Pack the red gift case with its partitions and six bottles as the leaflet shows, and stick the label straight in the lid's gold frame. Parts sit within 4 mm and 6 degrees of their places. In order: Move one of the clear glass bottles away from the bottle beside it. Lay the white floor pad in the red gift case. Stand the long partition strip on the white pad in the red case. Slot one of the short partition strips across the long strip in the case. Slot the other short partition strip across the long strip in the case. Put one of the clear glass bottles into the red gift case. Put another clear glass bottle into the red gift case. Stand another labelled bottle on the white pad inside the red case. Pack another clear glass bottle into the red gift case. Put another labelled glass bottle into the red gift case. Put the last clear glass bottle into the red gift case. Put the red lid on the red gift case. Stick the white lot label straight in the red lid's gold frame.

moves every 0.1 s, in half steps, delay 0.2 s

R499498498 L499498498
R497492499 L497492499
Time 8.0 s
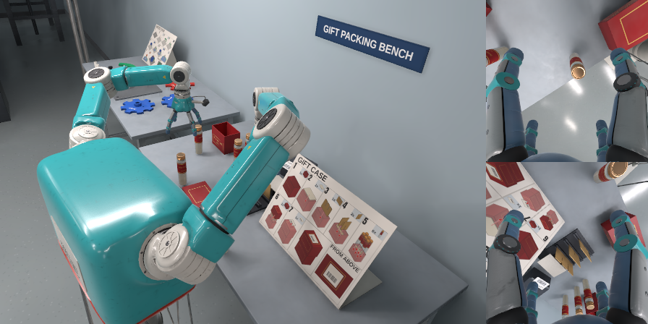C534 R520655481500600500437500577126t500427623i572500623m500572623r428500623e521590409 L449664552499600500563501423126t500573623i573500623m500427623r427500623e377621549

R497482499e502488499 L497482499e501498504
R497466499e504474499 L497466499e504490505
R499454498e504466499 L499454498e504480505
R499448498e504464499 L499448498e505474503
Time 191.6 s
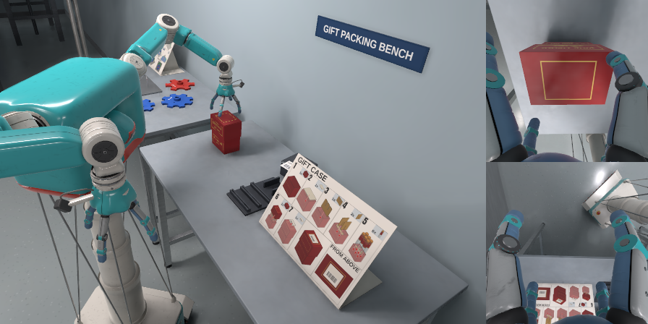C534 R439633379500600500522500598126t500427623i572500623m500572623r428500623e371577353 L487678625501600498597498475112t500563624i596500608m500437624r404500609e420590634

L533466458491506473500t500495500m500512500
L547486443491506465500t500494500m500512500
L557506431488506458500t500493500m500512500
L566518424490506455500t500492500m500512500
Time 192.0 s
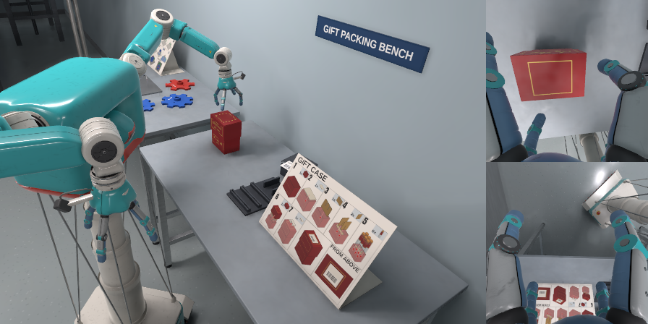C534 R439633379500600500522500598126t500427623i572500623m500572623r428500623e371577353 L493670617518598492594480473092t500555623i596500608m500450623r404500609e417587634

L567522421489506453500t500492500m500512500
L562520425490506457500t500492500m500512500
L552516435492506463500t500493500m500512500
L544514441493506466500t500489500m500512500
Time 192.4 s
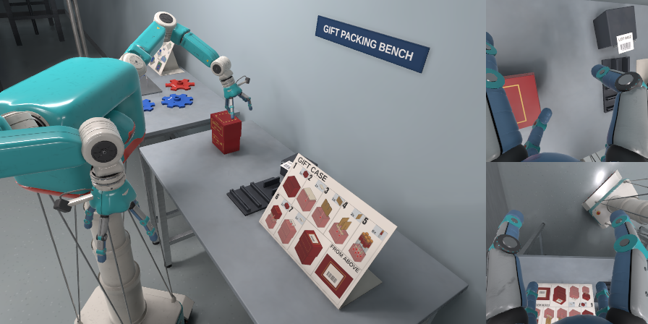C534 R439633379500600500522500598126t500427623i572500623m500572623r428500623e371577353 L506673602545588484583452472071t500547623i596500608m500462623r404500609e421591634

L543516444493506466500t500488500m500512500
L547516443493504466500t500487500m500506500
L548516442493504466500t500487500m500505500e521594501
L547516445496504468500t500492499m500502499e513616496
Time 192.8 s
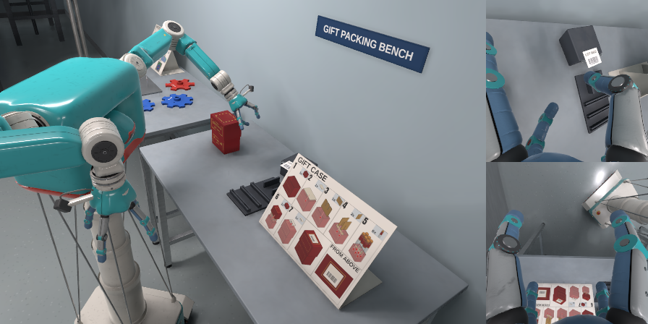C534 R439633379500600500522500598126t500427623i572500623m500572623r428500623e371577353 L517677588566572476566430472045t500535624i596500608m500476624r404500609e428600633

L544520448496502468500t500497498i498500502m500508497r502500502e497644490
L541520451496502468500t500495500i501500500m500501500r500500499e479678473
L538528460496500470500t500497499i499500501m500504498r501500501e464696449
L534536468497500472500i496500503r502500502e460686423
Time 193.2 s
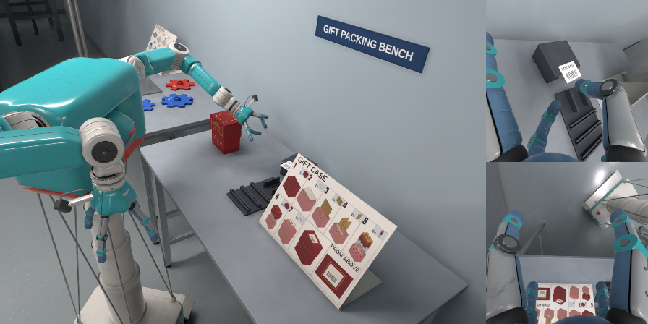C534 R439633379500600500522500598126t500427623i572500623m500572623r428500623e371577353 L528681573581550470544414475027t500523622i596500609m500483622r404500609e430635630

L531546467495500472500t500501500i500500499m500499500r498500498e465664400
L529560467495500472500t500498500i502500499m500502500r499500499e473630393
L522574472498500475500i502500498r501500501e484598398
L515574480498500480500i499500500r502500502e493562420
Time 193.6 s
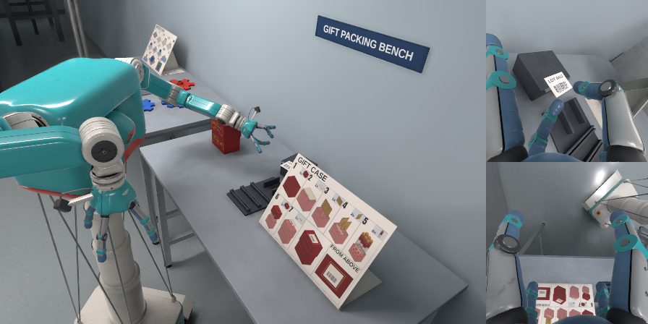C534 R439633379500600500522500598126t500427623i572500623m500572623r428500623e371577353 L536690565590531468525406478023t500520622i592500613m500484621r406500610e423670611

L509566489497500484500t500502501i503500497m500497501r497500497
L503550495499500490500t500501501m500496502
L499530496r497500497
L499514498r497500497
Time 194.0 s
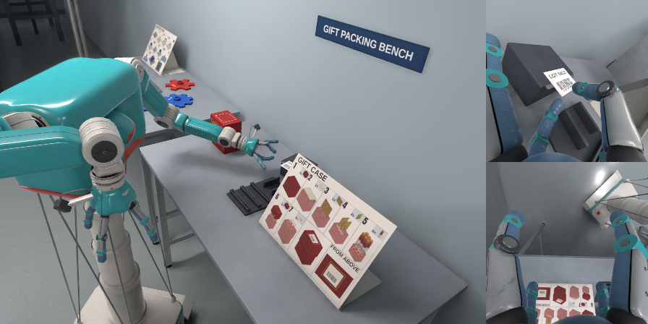C534 R439633379500600500522500598126t500427623i572500623m500572623r428500623e371577353 L539704562593519468513403480020t500518622i592500611m500485621r407500611e422678600

Lm500499500
hold
L498496501
L502498499499498498500
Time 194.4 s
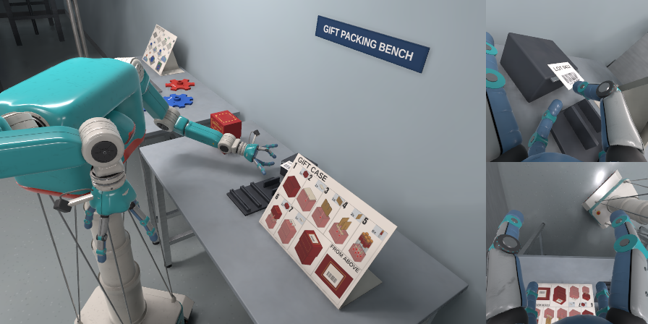C534 R439633379500600500522500598126t500427623i572500623m500572623r428500623e371577353 L539709561593518468511403480024t500519623i596500609m500482623r407500611e422679598

L512502492
L523506486500498500500
L531508486500498500500
L532510488500498500500
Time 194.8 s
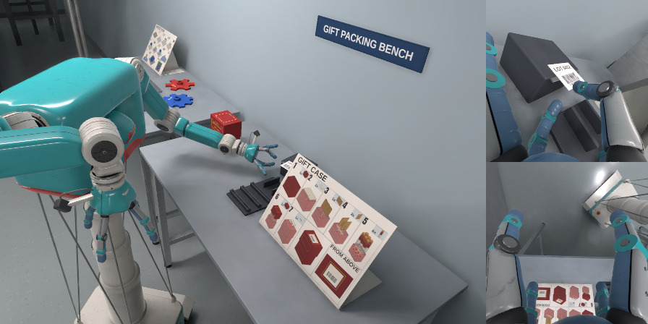C534 R439633379500600500522500598126t500427623i572500623m500572623r428500623e371577353 L541709560593517468511403480024t500519623i596500609m500482623r407500611e425680595

L529506491
L519502494e527492493
L510500497e515494499
Le504498501
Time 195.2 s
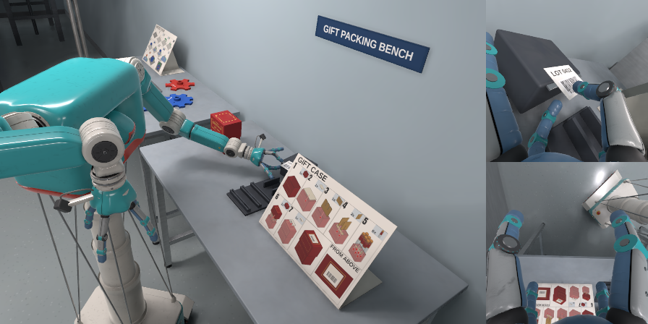C534 R439633379500600500522500598126t500427623i572500623m500572623r428500623e371577353 L548711557594517469511403480024t500519623i596500609m500482623r407500611e431679591

hold
Lt500495500m500505500r497500497
hold
Lt500495500m500505500
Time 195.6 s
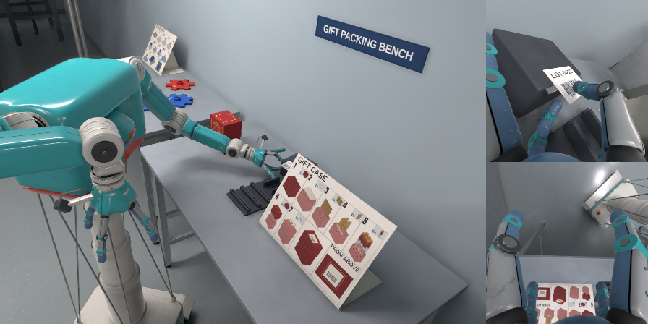C534 R439633379500600500522500598126t500427623i572500623m500572623r428500623e371577353 L548712557594517469511403480024t500519623i596500609m500482623r407500611e432678591

Lt500495500m500505500
Lt500495500m500505500
Lt500495500m500505500
Lt500495500m500505500
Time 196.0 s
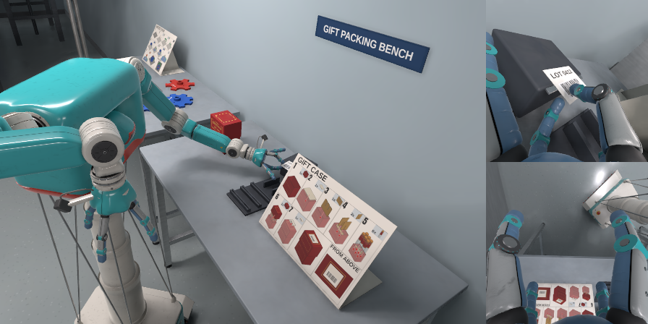C534 R439633379500600500522500598126t500427623i572500623m500572623r428500623e371577353 L548712557594517469511403480011t500512623i596500609m500488623r407500611e432678591

Lt500495500m500505500
Lt500495500m500506500
Lt500497499m500505498r497500497
Lt500486491i498500502m500521485r498500499
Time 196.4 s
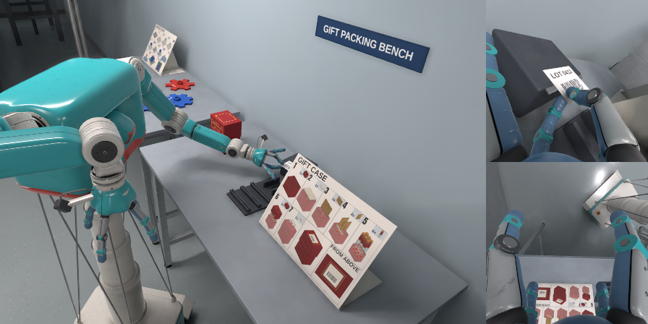C534 R439633379500600500522500598126t500427623i572500623m500572623r428500623e371577353 L548712557594517469511403480001t500507623i596500609m500492624r407500611e432678591

Lt500475479i496500503m500535466r501500501
Lt500470471i495500504m500539453r504500503
Li495500504r506500504
Lt500472473i495500504m500539454r505500504
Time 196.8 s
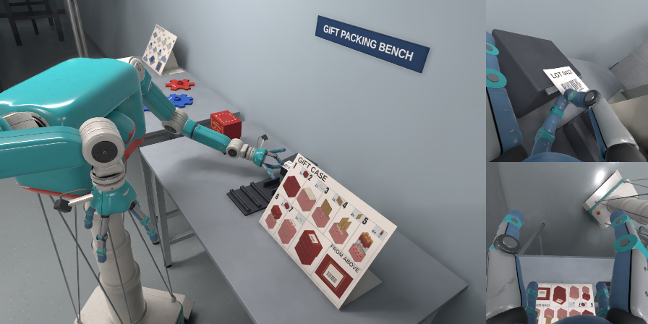C534 R439633379500600500522500598126t500427623i572500623m500572623r428500623e371577353 L549712557594517469511403480000t500503622i593500611m500496622r407500611e432678591

L496496501i495500504r506500504
L498490501i494500504r506500504
L497486499i494500504r504500503
L499484498i494500503r504500502
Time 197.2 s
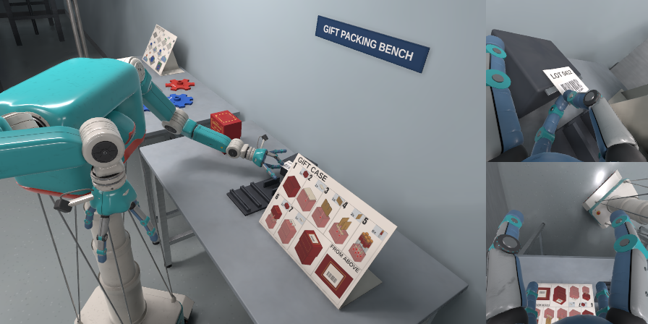C534 R439633379500600500522500598126t500427623i572500623m500572623r428500623e371577353 L549711557594517469511403480000t500503621i588500615m500496622r414500617e432678591

L499486498i494500503r502500501
L501482497t500473474i494500503r501500500
L501482497i495500503r502500501
L503478495
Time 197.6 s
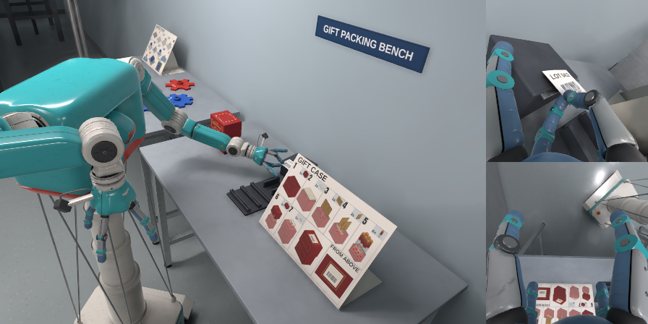C534 R439633379500600500522500598126t500427623i572500623m500572623r428500623e371577353 L549708556594517469511403480000t500502621i580500619m500496622r419500619e431678591

L503472495i497500501r504500502
L503468495e494508489
L501464497e491510486
L499462498e492506490
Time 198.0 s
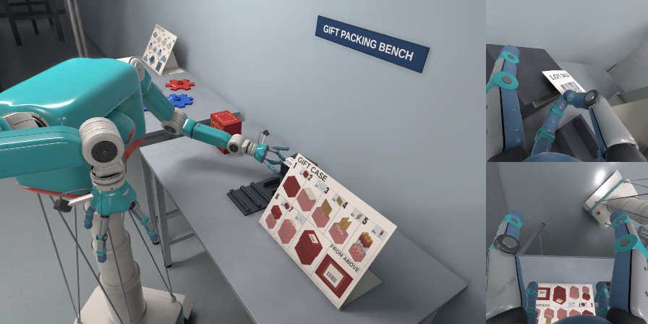C534 R439633379500600500522500598126t500427623i572500623m500572623r428500623e371577353 L550704556594517470511403480000t500502621i576500622m500496622r421500621e431679590

L498466501r502500501e494504496
L498480501e497502499
hold
hold
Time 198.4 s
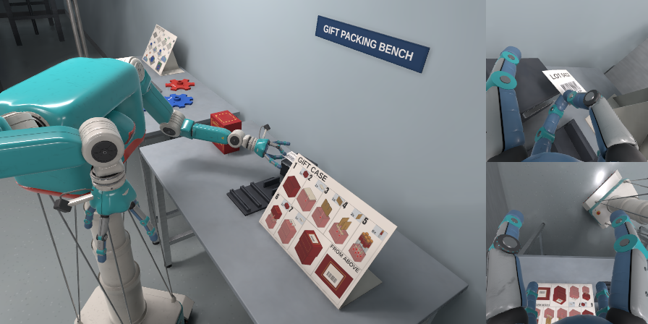C534 R439633379500600500522500598126t500427623i572500623m500572623r428500623e371577353 L550697555594517469511403480000t500502621i575500622m500496622r423500621e429680589

L485490513504500501500
L469480527508500506500e470506518
L451472543513500508500e454504534
L438464556516500510500e447496549
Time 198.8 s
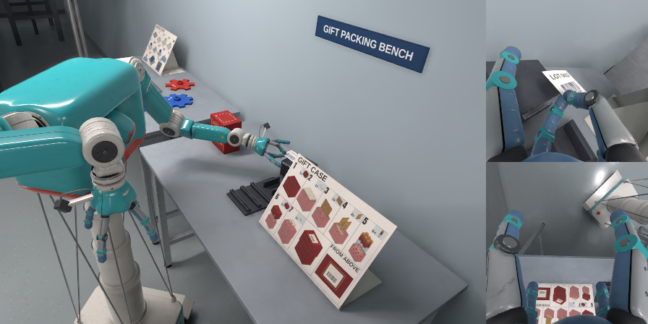C534 R439634379500600500522500598126t500427623i572500623m500572623r428500623e371577353 L548696557594519470512403478000t500502621i575500622m500496622r424500622e426681591

L429460565519502513500
L426456570521502514500
L422456572521502514500
L422456572520504515500
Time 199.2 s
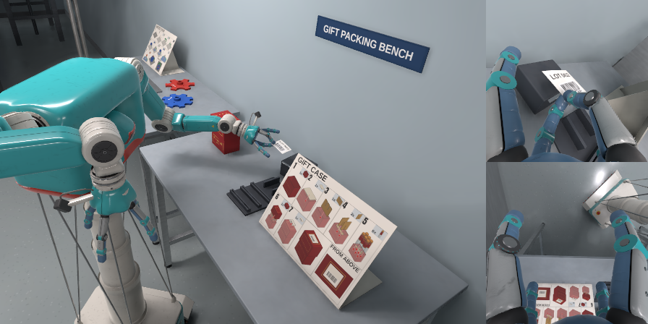C534 R439633379500600500522500598126t500427623i572500623m500572623r428500623e371577353 L535689571591530473520408465000t500502621i575500622m500496622r424500622e414678604

L422454572520504515500
L424454571520504515500
L426456569520506515500
L426458570520506515500t500473475m500539453
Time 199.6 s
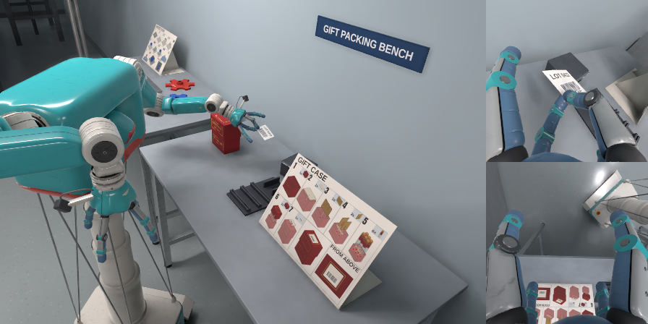C534 R439633379500600500522500598126t500427623i572500623m500572623r428500623e371577353 L520681585587542476528416453000t500502621i575500622m500496622r424500622e404670617

L424456571520506515500
L422456572520506515500
L424456571520508515500
L428460570518508515500
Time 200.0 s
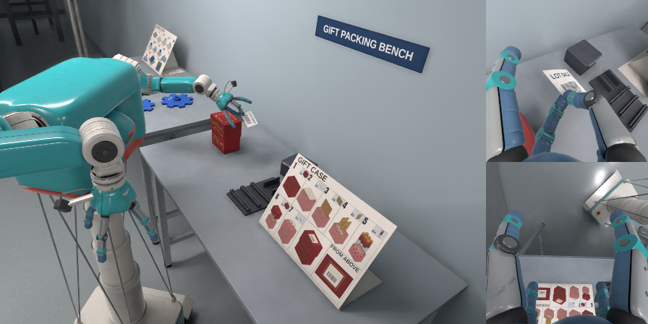C534 R439633379500600500522500598126t500427623i572500623m500572623r428500623e371577353 L503672602581555480534428440000t500502621i575500622m500496622r424500622e391650632

L436472561517506513500
L445490552514506512500
L462514538509504510500
L477532526507502508500e480492498
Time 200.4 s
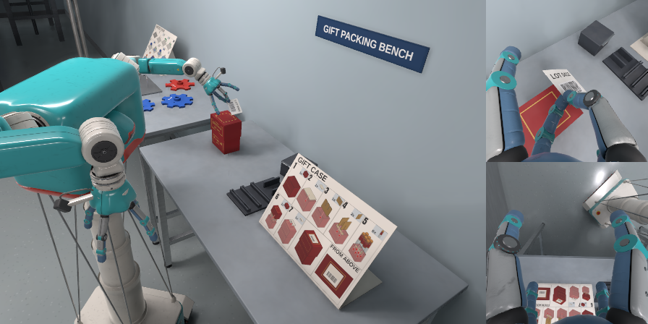C534 R439633379500600500522500598126t500427623i572500623m500572623r428500623e371577353 L487665617574566485538441429000t500502621i575500622m500496622r424500622e377633637

L488538514506502504500e493500498
L496534506
L498518501
hold
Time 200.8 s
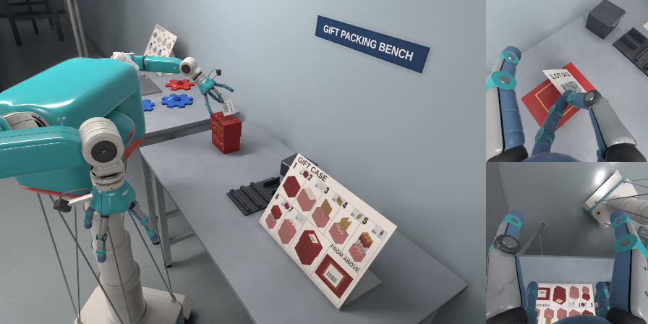C534 R439633379500600500522500598126t500427623i572500623m500572623r428500623e371577353 L481671623569571487539448424000t500502621i575500622m500496622r424500622e372632636

L500498500501500502500
hold
hold
L498502501
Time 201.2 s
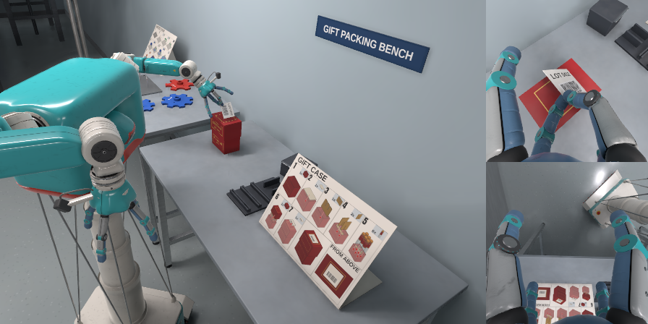C534 R439633379500600500522500598126t500427623i572500623m500572623r428500623e371577353 L481673623569571487539449424000t500502621i575500622m500496622r424500622e373631636

L499506503
L499510504t500473476m500539452
L499510504499498498500
L499508503
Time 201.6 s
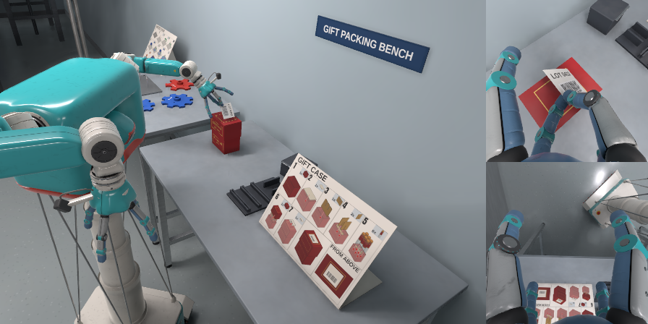C534 R439633379500600500522500598126t500427623i572500623m500572623r428500623e371577353 L481674624569571487539449424000t500502621i575500622m500496622r424500622e372632636

L499508503
L496512506498500501500
L493516511
L492516513
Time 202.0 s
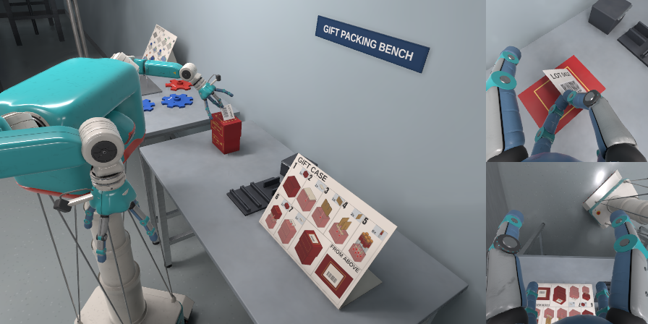C534 R439633379500600500522500598126t500427623i572500623m500572623r428500623e371577353 L481677624570571487539448424000t500503621i575500622m500496622r424500622e372634635

L491514511
hold
hold
L500498500
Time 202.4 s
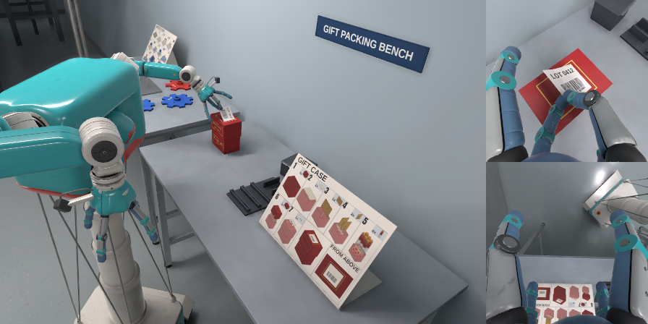C534 R439633379500600500522500598126t500427623i572500623m500572623r428500623e371577353 L479680627569571487539447425000t500503621i575500622m500496622r424500622e371635635

hold
hold
L500500500503500501500
L500504500
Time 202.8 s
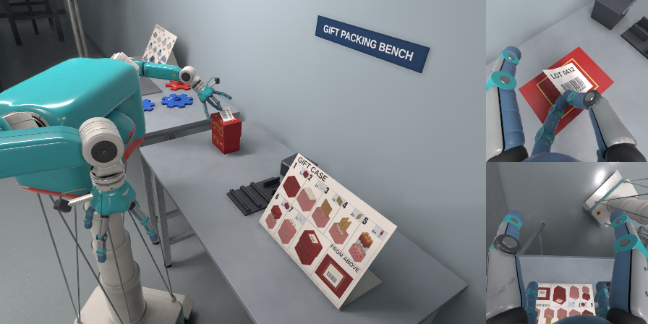C534 R439633379500600500522500598126t500427623i572500623m500572623r428500623e371577353 L479680627569571487539447425000t500503621i575500622m500496622r424500622e371635635

L498506501503500501500
L499508503503500501500
L499510503503500501500
L499510503505500503500
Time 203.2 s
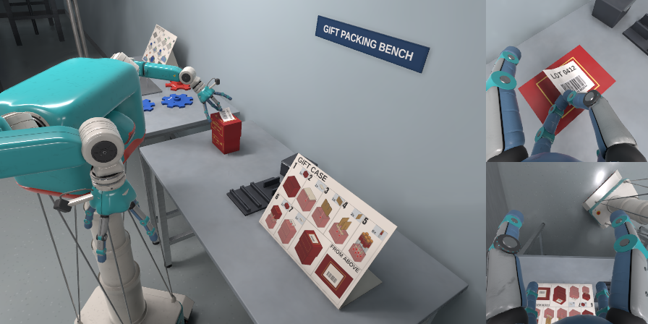C534 R439633379500600500522500598126t500427623i572500623m500572623r428500623e371577353 L479682627569572488540449424000t500503621i575500622m500496622r424500622e371635635

L497510503
L498510501503500501500
L498506501503500501500
hold
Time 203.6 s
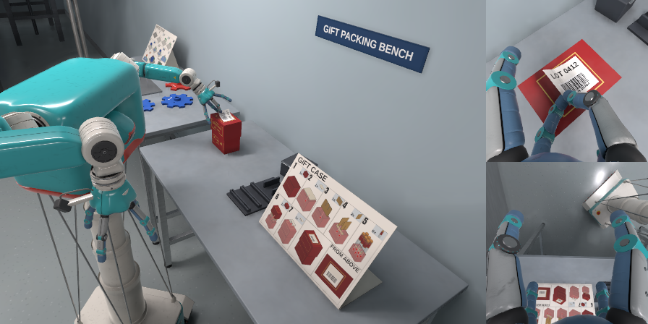C534 R439633379500600500522500598126t500427623i572500623m500572623r428500623e371577353 L479685627568573490541452422000t500503621i575500622m500496622r424500622e371636635

hold
L498500501505500503500
L498504501511500507500t500479483m500534466
L499502498514500510500t500492495m500514491
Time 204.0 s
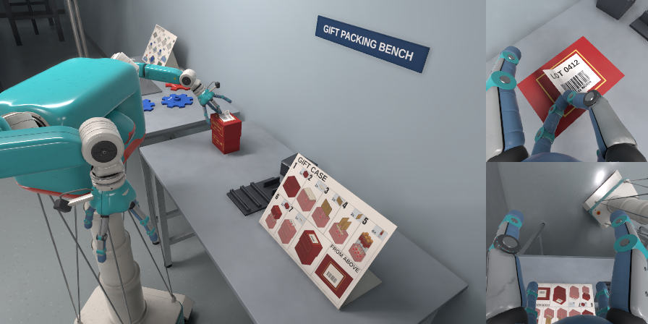C534 R439633379500600500522500598126t500427623i572500623m500572623r428500623e371577353 L479685627567574491541453422000t500503621i575500622m500496622r424500622e372635635

L501498496516498511500t500501500m500499500
L502498493521498514500t500502500m500498500
L504500492524500515500t500503500m500497500
L504500492526500517500t500504500m500496500
